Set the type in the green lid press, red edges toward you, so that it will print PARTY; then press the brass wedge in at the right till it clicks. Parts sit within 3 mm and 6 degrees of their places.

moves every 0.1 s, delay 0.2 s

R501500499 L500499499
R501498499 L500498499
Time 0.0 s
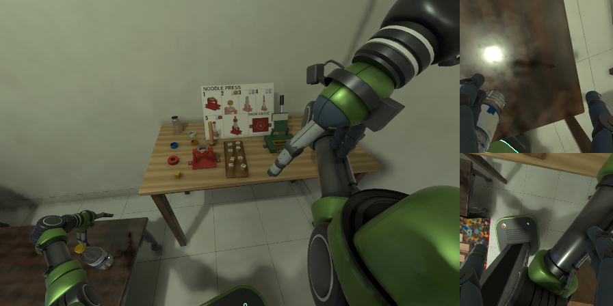C543 R538546299494599514592500539126t500425646i512574647m488574647e571557350 L339700332495599510532492594126t500575645i512426647m488426647e402639254 E477542

R500495499e497497501 L500494500e499494501
R500490499e497491501 L501489500e499489501
R500484498e497486501 L501483500e500483501
R501479498e497481501 L501479499e500479501
R501474499e497476501 L500474499e499476501
R501470499e497472500 L500469499e499475501
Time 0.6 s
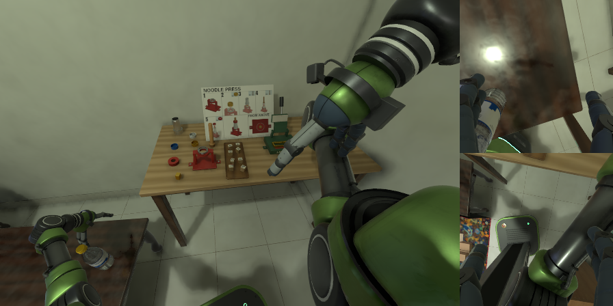C543 R538545299494599514592500539126t500425646i512574647m488574647e571557350 L339700332495599510532492594126t500575645i512426647m488426647e402639254 E477542

R500471499e497474501 L500471499e499475501
R500474499e497476501 L500474499e499475501
R501476499e497478501 L501476499e499475501
R501476499e498478501 L500475500e499474501
R501475499e498477501 L500474500e499474501
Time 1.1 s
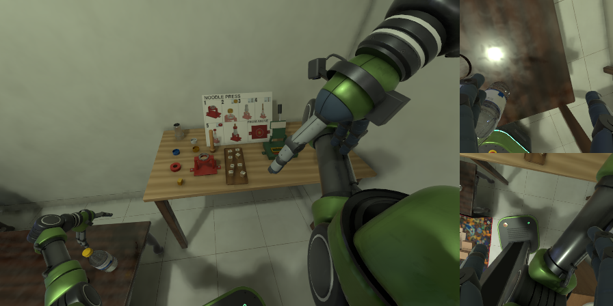C543 R538544299494599514592500539126t500425646i512574647m488574647e570555350 L339699331495599510532492594126t500575645i512426647m488426647e402639254 E477542

R501475498e497477501 L500474500e499475501
R500477498e497479501 L501477499e499476501
R500477499e497479501 L501476499e500476501
R500477499e497479501 L501476499e499475501
R501475499e497477501 L500474499e499474501
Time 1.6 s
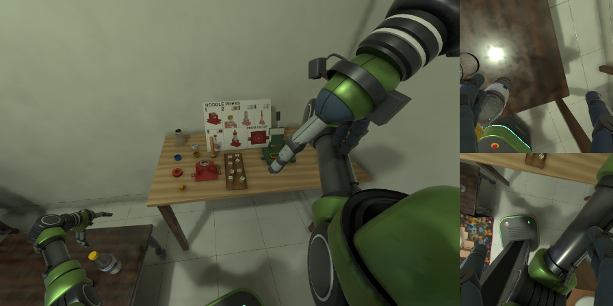C543 R538544299494599514592500539126t500425646i512574647m488574647e571554350 L339698332495599510532492594126t500575645i512426647m488426647e402638254 E477542

R501474499e497476501 L500474499e499474501
R501475499e497477501 L500475499e499474501
R501475499e497477501 L500475500e499474501
R501475498e497477501 L500475500e499474501
R501475498e497477501 L500475500e499475501
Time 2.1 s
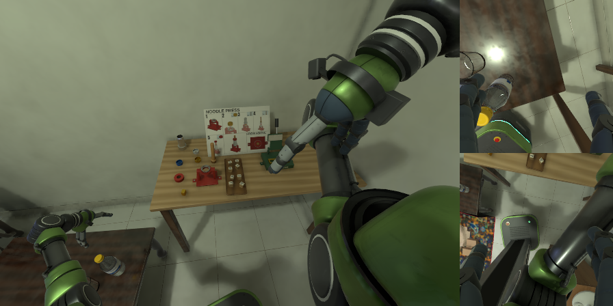C543 R538544299494599514592500539126t500425646i512574647m488574647e571555350 L339699331495599510532492594126t500575645i512426647m488426647e402639254 E477542

R500476498e497478501 L501475499e499476501
R500477499e497480501 L501476499e499476501
R501477499e497480501 L501476499e499475501
R501477499e497479501 L500476499e499474501
R501476499e497478501 L500475499e499474501
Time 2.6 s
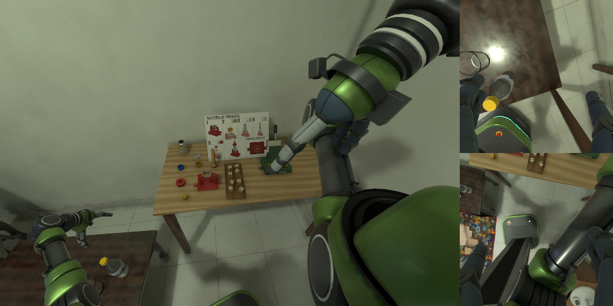C543 R538544299494599514592500539126t500425646i512574647m488574647e571555350 L339698332495599510532492594126t500575645i512426647m488426647e402639254 E477542

R501476498e497478501 L500476499e499474501
R500479498e497481501 L500479499e499474501
R500484498e497485501 L501483499e499476501
R501489499 L501488499e499484501
hold
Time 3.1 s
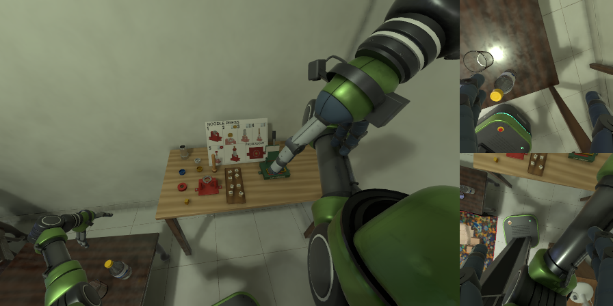C543 R538545299494599514592500539126t500425646i512574647m488574647e571556350 L339699331495599510532492594126t500575645i512426647m488426647e402639254 E477542

hold
hold
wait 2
R500498498 L500497499
R500494498e496497501 L500494499e499493501
R500489499e496492501 L500489500e499488501
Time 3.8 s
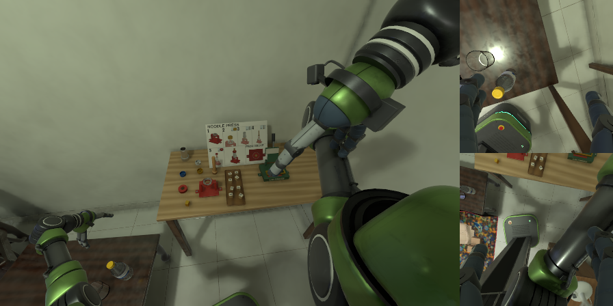C543 R538546299494599514592500539126t500425646i512574647m488574647e571557350 L339700331495599510532492594126t500575645i512426647m488426647e402639254 E477542

R501484499e497486501 L500483500e499482502
R501479499e497482501 L501478499e499478501
R501474498e497476501 L501473499e499475501
R501469498e497472501 L501469499e499474501
R501470498e497473501 L500470499e499474501
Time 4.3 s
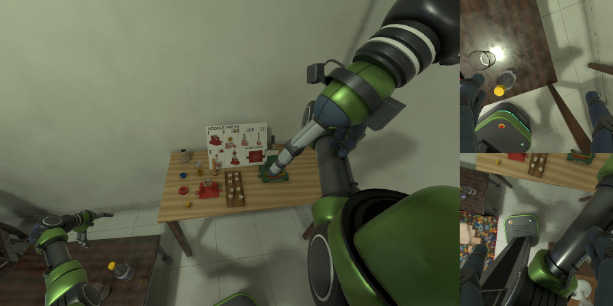C543 R538545299494599514592500539126t500425646i512574647m488574647e571557350 L339700331495599510532492594126t500575645i512426647m488426647e402639254 E477542

R501472499e496475501 L500472499e499474501
R500475499e496478501 L500475499e499474501
R500475499e496478501 L500475499e499474501
R501475498e497477501 L500474499e499474501
R501476498e497478501 L501475499e499474501
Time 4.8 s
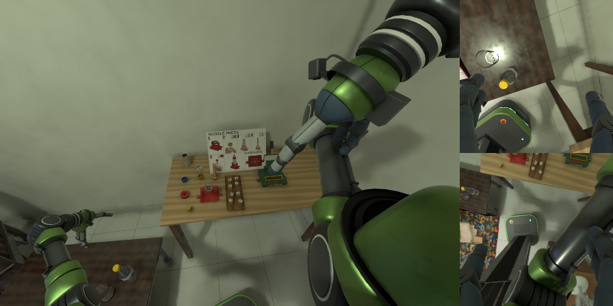C543 R538544299494599514592500539126t500425646i512574647m488574647e571555350 L339699331495599510532492594126t500575645i512426647m488426647e402639254 E477542

R501475498e497478501 L501474499e499474501
R501474499e496477501 L501474499e499474501
R501475499e496477501 L500474499e499474501
R501475499e496477501 L500474499e499474501
R500476498e497478501 L500475499e499474501
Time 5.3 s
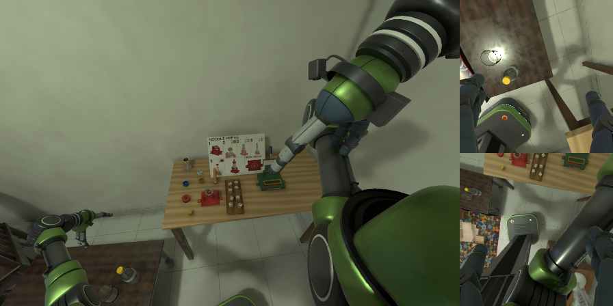C543 R538544299494599514592500539126t500425646i512574647m488574647e571554350 L339699331495599510532492594126t500575645i512426647m488426647e402638253 E477542

R501475498e497477501 L500475499e499474501
R501476498e497479501 L501476499e499474502
R501474498e497477501 L501474499e499474501
R501475499e496477501 L501474499e499474502
R501476499e496478501 L500475499e499474502
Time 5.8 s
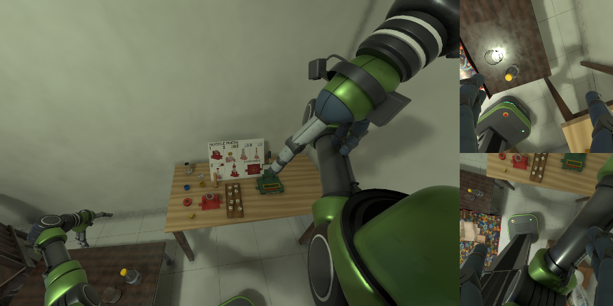C543 R538544299494599514592500539126t500425646i512574647m488574647e571555350 L339699331495599510532492594126t500575645i512426647m488426647e402639253 E477542

R501476499e496479501 L500476499e499474502
R500475498e496477501 L500475499e499474502
R500475498e496477501 L501474499e499474501
R501475498e496478501 L501474499e499474501
R501477498e497480501 L501477499e499474502
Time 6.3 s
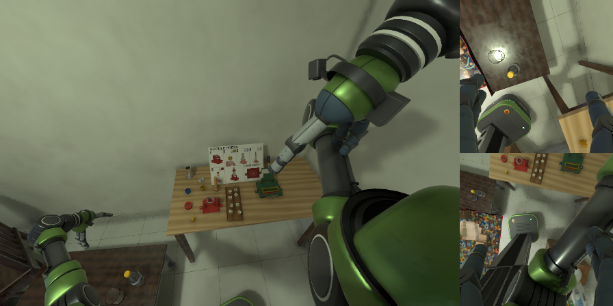C543 R538544299494599514592500539126t500425646i512574647m488574647e571555350 L339699331495599510532492594126t500575645i512426647m488426647e402639253 E477542

R501481498e497483501 L500481499e498474502
R501486499e496489502 L500486499e498479502
R501492499 L500491499e499487502
hold
L501498499
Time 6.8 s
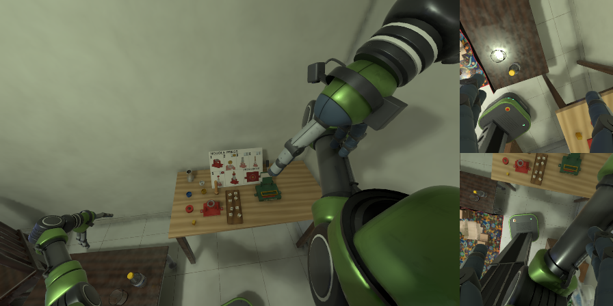C543 R538545299494599514592500539126t500425646i512574647m488574647e571557350 L339700331495599510532492594126t500575645i512426647m488426647e402639253 E477542

hold
hold
R501500498499500500500 L502498499t500499500i500501500m500501500
R501507501492499502500 L506498497500502502500t500491500i500509500m500509500
R500516504482498505500 L513499494499504505500t500488500i500512500m500512500
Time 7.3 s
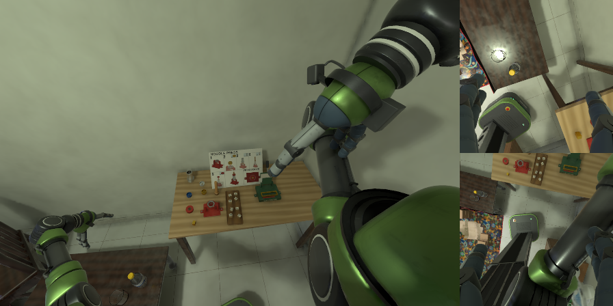C543 R538546299494599514592500539126t500425646i512574647m488574647e571557350 L339700331495599510532492594126t500575645i512426647m488426647e402639253 E477542

R499525504471496508500 L520500491499507508500t500489500i500511500m500511500
R499530503462495509500 L526500489499508510500t500489500i500511500m500511500
R498528498458494510500 L530500487499510512500t500489500i500511500m500511500
R497523493456494511500 L533500486498510513500t500489500i500511500m500511500
R497515488456494511500 L533500484499511513500t500489500i500511500m500511500
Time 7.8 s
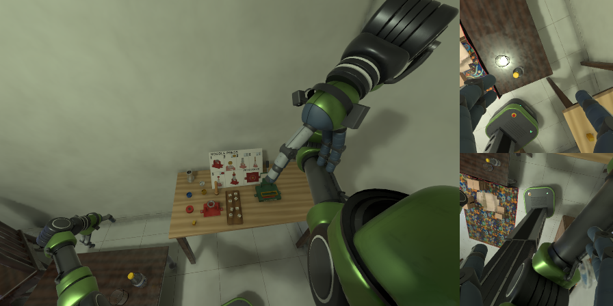C543 R537555300485596475589524539126t500425646i512574647m488574647e568582349 L346701328486598509541497591101t500560646i512442647m488442647e410645249 E477542

R498509487456493510500 L533499484499511512500t500489500i500511500m500511500
R500501488457492510500 L533500484499511512500t500489500i500511500m500511500
R502495492456492510500 L532500485499511512500t500489500i500511500m500511500
R505489497456492510500 L532501485500511512500t500489500i500512500m500512500
R508486502456491510500 L532501485500511511500t500488500i500512500m500512500
